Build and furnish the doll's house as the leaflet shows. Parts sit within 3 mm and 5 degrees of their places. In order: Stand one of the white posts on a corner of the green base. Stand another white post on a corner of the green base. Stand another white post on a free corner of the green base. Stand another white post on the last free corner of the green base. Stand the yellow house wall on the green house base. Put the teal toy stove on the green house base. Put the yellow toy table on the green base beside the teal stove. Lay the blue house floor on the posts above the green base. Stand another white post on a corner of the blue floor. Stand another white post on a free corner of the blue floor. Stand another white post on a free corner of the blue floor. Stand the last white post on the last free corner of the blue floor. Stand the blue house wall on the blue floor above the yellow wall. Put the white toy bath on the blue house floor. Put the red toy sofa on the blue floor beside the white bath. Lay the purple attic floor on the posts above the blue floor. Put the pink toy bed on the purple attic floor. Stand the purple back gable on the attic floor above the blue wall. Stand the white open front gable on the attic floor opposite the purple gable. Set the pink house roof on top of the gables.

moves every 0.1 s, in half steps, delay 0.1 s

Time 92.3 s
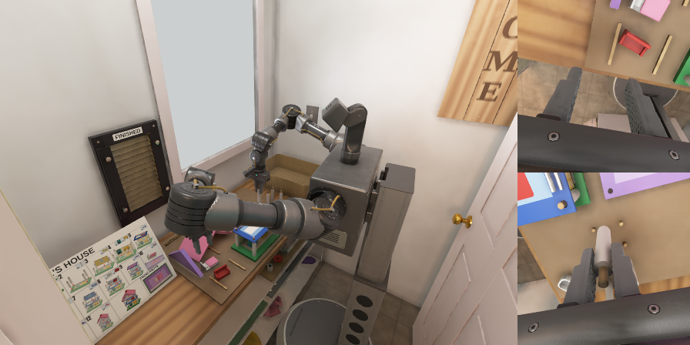C529 R499682525499600500419499559017e539592566 L448675420500600500559500580046e461586364

R509488428e474486460
R507502455e481498475
R503506478
hold
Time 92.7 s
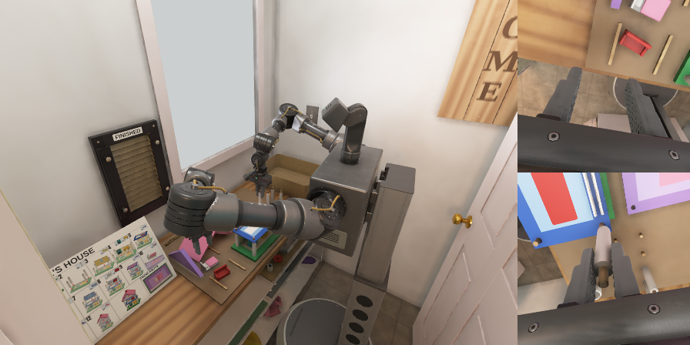C529 R501681514500600500419500559017e536590561 L448675420500600501559499581046e461586364

hold
hold
hold
R502504500
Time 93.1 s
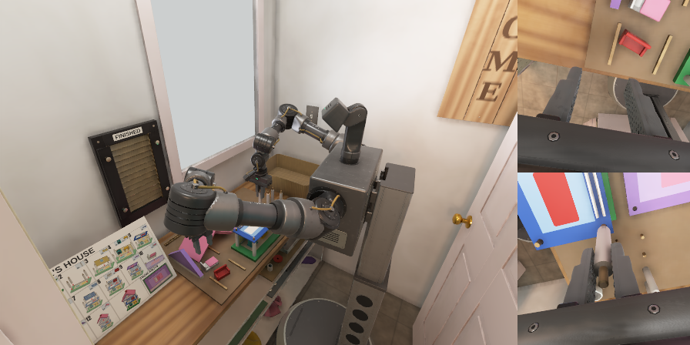C529 R501681514500600500419500559017e535591560 L448675420500600500559499580046e461586364

R502508500
R502510500
R500510500
R500510500
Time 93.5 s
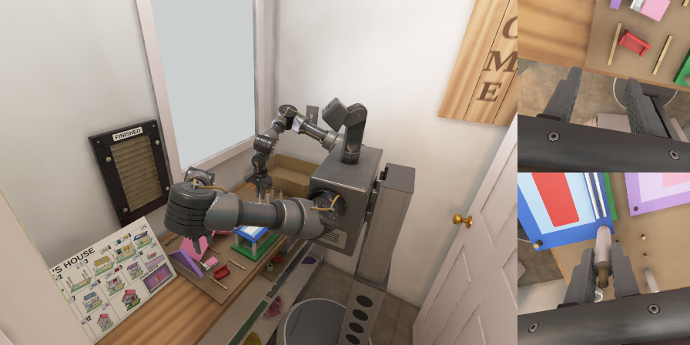C529 R501683514500600500419500559017e535592560 L448675420500600500559499580046e461586364

R500508500
R500508500
R500510500
R500510500
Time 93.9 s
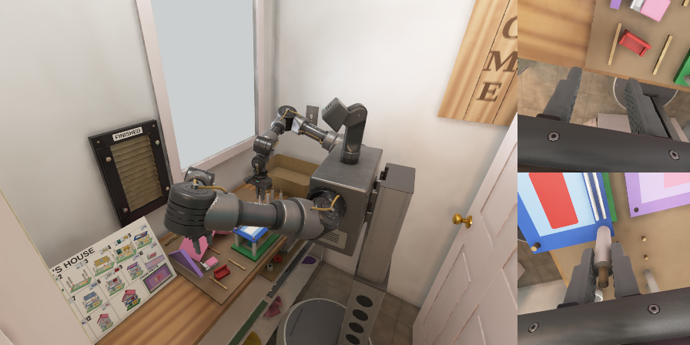C529 R501685514500600500419500559017e534593560 L448675420500600500559499581046e461586364

R500510500
R502508500
hold
hold
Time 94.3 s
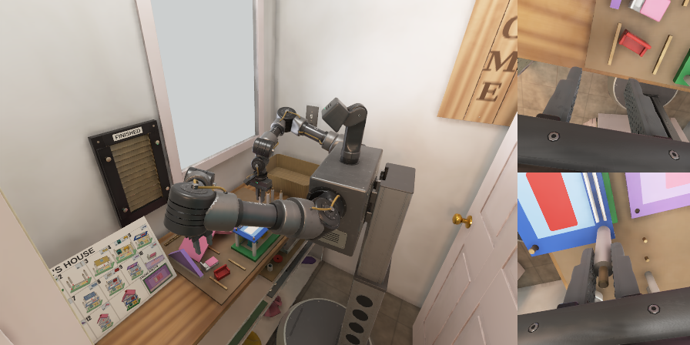C529 R501687514500600500419500559017e534595560 L448675420500600500559499580046e461586364

hold
R500500500
R498500502500500500512
hold
R500500500
hold
